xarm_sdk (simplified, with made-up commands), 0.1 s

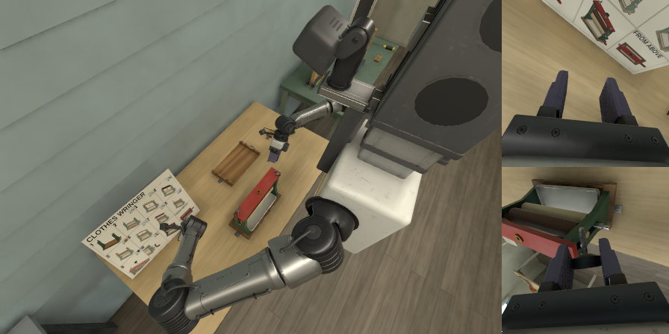R 325 -199 236, -4 49 -87, 2 -87 -50, 36. L 485 300 162, 42 6 -91, 30 -95 8, 44. Base. Camera 120 449 1203, 24 -48 -85, -86 -51 4
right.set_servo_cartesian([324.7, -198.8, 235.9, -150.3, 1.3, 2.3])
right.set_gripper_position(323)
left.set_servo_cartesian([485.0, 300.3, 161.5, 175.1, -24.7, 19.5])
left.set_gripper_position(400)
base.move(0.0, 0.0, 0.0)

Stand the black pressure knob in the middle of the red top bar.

right.set_servo_cartesian([328.9, -176.8, 256.5, -151.2, 8.8, -4.2])
right.set_gripper_position(4)
left.set_servo_cartesian([484.9, 300.1, 161.5, 175.1, -24.7, 19.5])
base.move(0.1, 0.0, 0.0)
